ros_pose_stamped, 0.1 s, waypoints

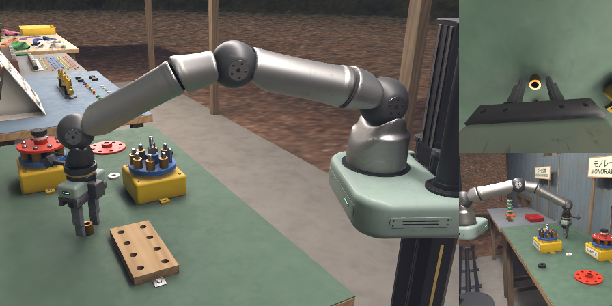R 734 125 21, 0 0 -100, -34 -94 0, 44. Base. Camera 434 1013 527, -3 -94 -35, -100 3 0
pose: {position: {x: 0.7345, y: 0.1247, z: 0.0208}, orientation: {x: -0.985, y: 0.170, z: -0.001, w: 0.001}}
gripper: {position: 0.0437}
base: {forward: 0.0000, left: 0.0000, turn_left: 0.000}

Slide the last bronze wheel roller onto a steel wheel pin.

pose: {position: {x: 0.7343, y: 0.1247, z: 0.0211}, orientation: {x: -0.986, y: 0.169, z: -0.003, w: 0.001}}
gripper: {position: 0.0037}
base: {forward: -0.0001, left: 0.0003, turn_left: 0.000}
